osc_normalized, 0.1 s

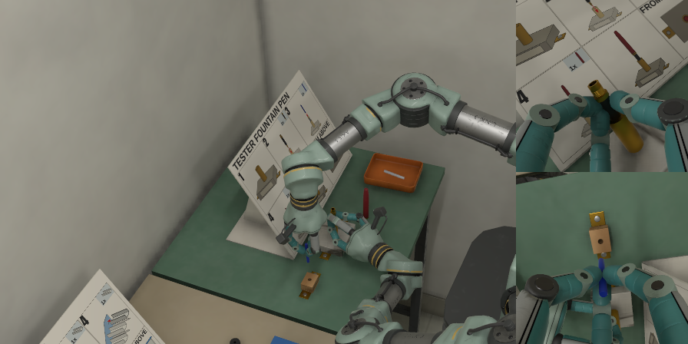R 561 -36 948, 0 0 -100, 82 -58 0, 1, tips 0 -9 146, 8 5 147, -6 4 147. L 568 -186 903, 92 -38 0, -38 -92 0, 4, tips 0 16 145, 5 -5 144, -4 -4 142. Base. Camera 15 921 2166, 42 -62 -66, -86 -49 -9

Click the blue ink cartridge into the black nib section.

[0.006, -0.068, 0.072, 0.000, 0.000, 0.000, 0.97, 0.000, 0.000, 0.000, 0.000, 0.000, 0.000, 0.000, 0.000, 0.000, 0.000, 0.000, 0.000, 0.000, 0.000, 0.000, 0.63, 0.000, 0.000, 0.000, 0.000, 0.000, 0.000, 0.000, 0.000, 0.000, 0.000, 0.000, 0.000]
